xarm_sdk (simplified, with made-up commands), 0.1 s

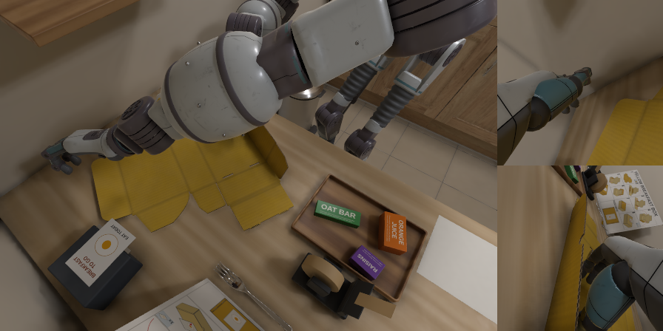R 634 -68 805, 44 -12 -89, 36 93 5, 68, tips 20 13 153, 30 101 155, 6 101 154. L 1012 -48 863, 43 -4 -90, -67 65 -35, 0, tips 83 -117 98, 33 -100 130, 7 -105 138. Base. Camera 874 420 1381, -30 -46 -84, -84 55 0
right.set_servo_cartesian([633.6, -67.8, 804.6, 176.9, 26.8, 157.6])
right.set_gripper_position(485)
right.move_thumb(20.2, 12.8, 153.1)
right.move_index(29.8, 101.2, 154.6)
right.move_middle(5.9, 101.2, 154.3)
left.set_servo_cartesian([1012.0, -48.2, 862.7, -158.8, 14.8, -128.3])
left.set_gripper_position(0)
left.move_thumb(83.4, -117.4, 98.3)
left.move_index(32.9, -100.0, 129.8)
left.move_middle(6.6, -105.2, 137.5)
base.move(0.0, 0.0, 0.0)

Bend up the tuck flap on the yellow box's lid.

right.set_servo_cartesian([637.6, -69.1, 780.8, 179.4, 26.3, 158.3])
right.set_gripper_position(541)
right.move_thumb(25.1, 13.7, 153.7)
right.move_index(34.9, 117.5, 154.9)
right.move_middle(5.9, 101.4, 154.3)
left.set_servo_cartesian([1018.0, -48.6, 852.7, -159.1, 14.7, -128.4])
left.move_thumb(83.3, -118.1, 97.5)
left.move_index(32.9, -100.1, 129.9)
left.move_middle(6.6, -105.0, 137.5)
base.move(-0.1, 0.0, 0.0)
